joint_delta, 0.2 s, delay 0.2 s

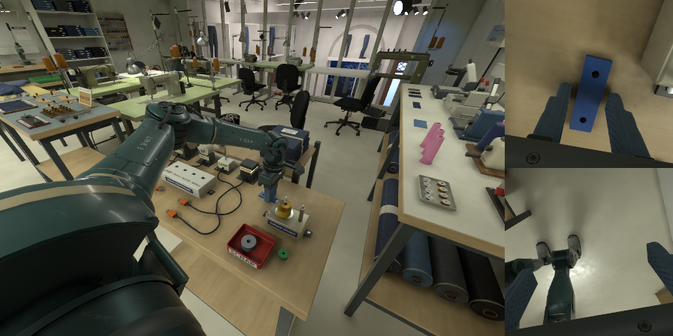R joints -26 120 24 118 -68 74 -142, 378 -332 181, 0 0 -100, 0 -100 0, 110. L joints 93 50 -116 76 -82 69 125, 524 358 16, -1 1 -100, -98 -18 1, 35. Torso joints 435. Base. Head 42 35. Camera 95 59 500, 61 55 -57, 67 -74 0

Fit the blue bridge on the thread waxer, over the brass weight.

L498500500499499498499500
